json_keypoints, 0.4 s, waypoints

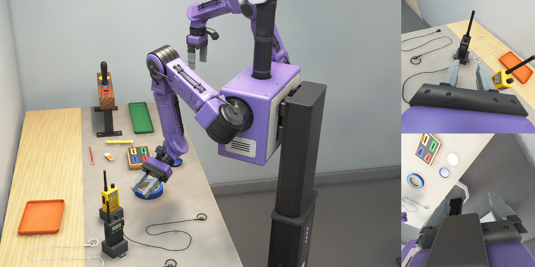R 448 -317 411, 0 0 -100, 0 -100 0, 94. L 347 307 159, 19 86 -47, 98 -17 8, 41. Base. Camera -506 1592 1161, 39 -80 -45, -89 -45 2
{"right": {"points": [447.9, -316.9, 531.0, 447.8, -259.9, 411.0, 447.9, -373.9, 411.0]}, "left": {"points": [324.5, 203.4, 215.8, 377.0, 301.3, 161.2, 317.1, 311.9, 156.6]}, "base": [0.0, 0.0, 0.000]}

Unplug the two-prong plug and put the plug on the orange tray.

{"right": {"points": [447.8, -317.0, 531.1, 447.8, -260.0, 411.1, 447.8, -374.0, 411.1]}, "left": {"points": [294.2, 221.1, 181.9, 356.0, 315.8, 131.4, 297.8, 334.2, 131.6]}}
